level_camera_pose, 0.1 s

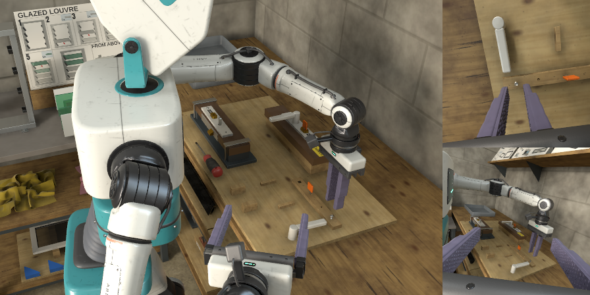R 83 621 700, 24 7 97, 97 -5 -23, 128. L 296 845 1023, 0 100 0, -38 0 93, 27. Base. Camera 933, 0 56 83, 100 0 0
R521655425524507597597495477128 L574711506500600500462500593027 B500500500

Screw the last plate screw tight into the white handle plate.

L574712506500600500462500593027
